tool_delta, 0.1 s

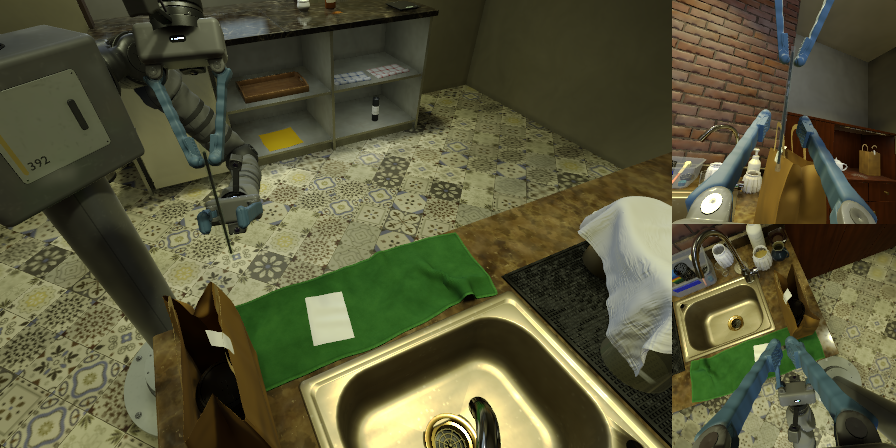R -179 249 397, 11 85 -52, -98 0 -21, 6. L -181 360 396, 17 -55 -81, -98 0 -20, 40. Camera 684, -1 69 73, 100 2 0

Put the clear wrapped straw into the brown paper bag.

R500500500500500500501 L500500498500500500499
